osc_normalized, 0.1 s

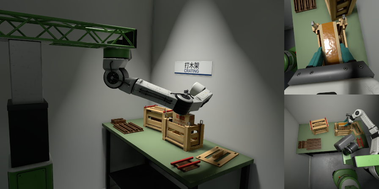R 891 64 1028, 0 53 -85, 100 1 1, 54. Base. Camera -131 -1000 1355, 53 84 -14, 85 -53 3

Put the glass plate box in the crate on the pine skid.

[0.004, 0.002, -0.094, 0.000, 0.000, 0.000, 0.00, 0.000, 0.000, 0.000]
